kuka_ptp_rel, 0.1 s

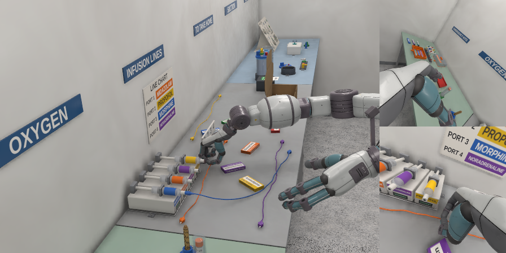R joints 101 54 -74 67 -112 49 -141, 946 -493 26, 7 20 -98, 95 -31 0, 0, tips 24 49 134, 28 65 136, 9 55 82. L joints 84 64 -27 143 43 -98 143, 638 267 380, 75 -49 -44, -46 -87 18, 119, tips 21 13 152, 30 -130 154, 6 -130 154. Torso joints 409. Base. Camera 733 1192 907, 16 -91 -38, -99 -14 -7

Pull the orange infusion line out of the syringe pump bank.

R: PTP_REL {A1 -0.01, A2 -0.06, A3 0.00, A4 -0.11, A5 0.04, A6 -0.02, A7 -0.07}
R: SET_middle({middle_x 0.0, middle_y 0.6, middle_z 0.9})
L: PTP_REL {A1 0.01, A2 -0.05, A3 -0.05, A4 -0.05, A5 -0.04, A6 -0.01, A7 -0.03}
